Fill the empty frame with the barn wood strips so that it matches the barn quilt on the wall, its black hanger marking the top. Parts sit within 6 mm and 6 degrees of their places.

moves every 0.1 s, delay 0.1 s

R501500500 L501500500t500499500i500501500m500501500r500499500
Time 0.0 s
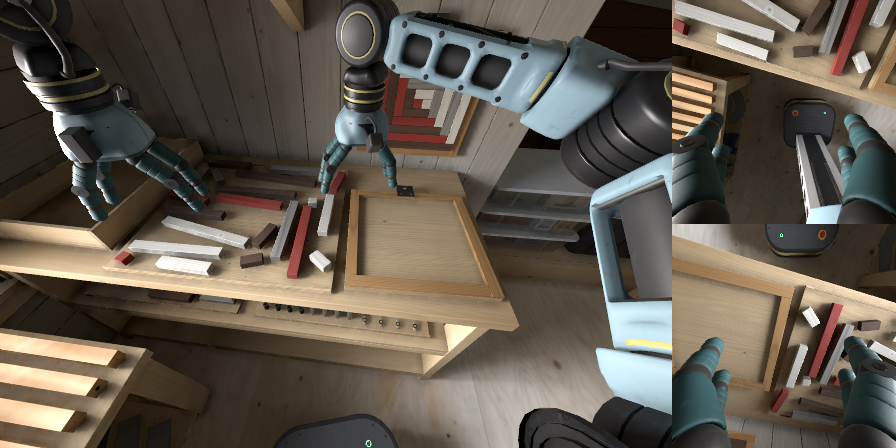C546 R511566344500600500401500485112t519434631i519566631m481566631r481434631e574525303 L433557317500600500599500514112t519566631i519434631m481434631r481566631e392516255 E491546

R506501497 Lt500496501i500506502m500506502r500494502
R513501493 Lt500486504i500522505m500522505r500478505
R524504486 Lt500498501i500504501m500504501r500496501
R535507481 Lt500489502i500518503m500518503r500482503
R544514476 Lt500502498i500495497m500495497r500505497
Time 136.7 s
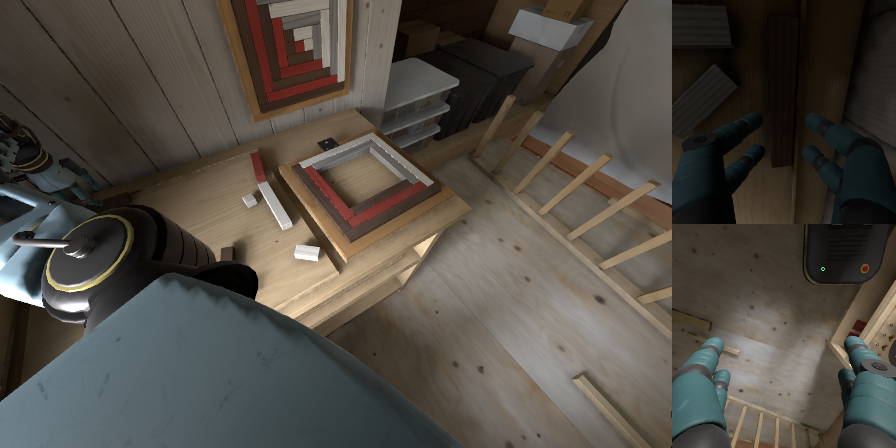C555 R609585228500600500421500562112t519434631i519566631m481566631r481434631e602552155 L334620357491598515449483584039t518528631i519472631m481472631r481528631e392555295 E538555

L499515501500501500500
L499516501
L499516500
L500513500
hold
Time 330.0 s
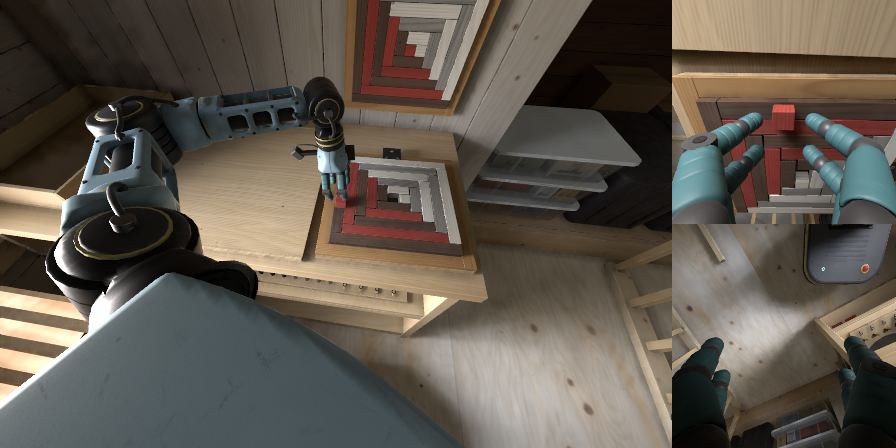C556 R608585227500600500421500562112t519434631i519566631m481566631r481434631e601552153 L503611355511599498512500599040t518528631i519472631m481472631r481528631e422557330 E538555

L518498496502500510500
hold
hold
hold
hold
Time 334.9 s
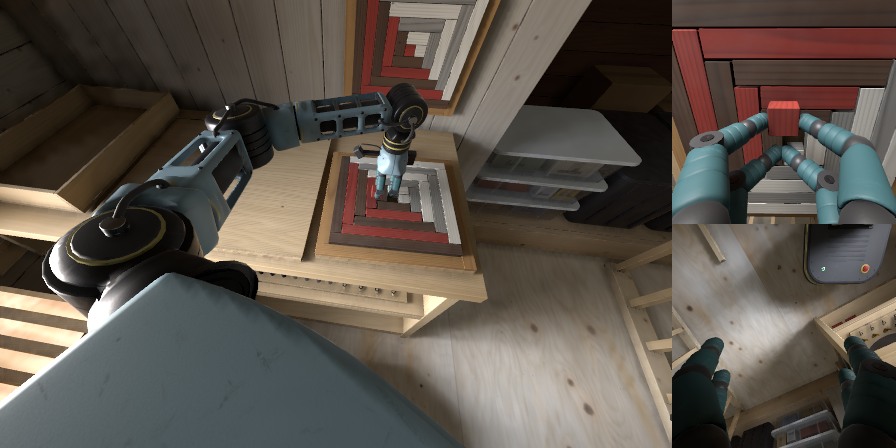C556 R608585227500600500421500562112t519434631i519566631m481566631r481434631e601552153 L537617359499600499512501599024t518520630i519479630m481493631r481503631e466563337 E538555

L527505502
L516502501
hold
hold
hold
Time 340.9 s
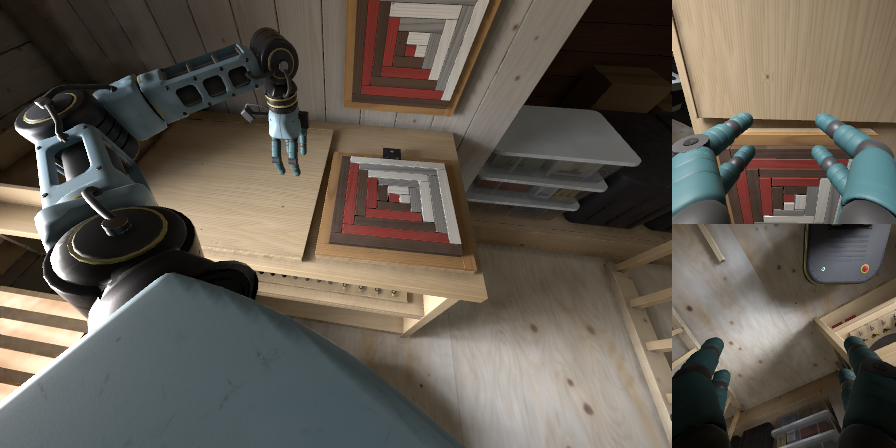C556 R608585227500600500421500562112t519434631i519566631m481566631r481434631e601552153 L474597366500600500513500599059t518538631i519463631m481462631r481538631e411550322 E538555

done
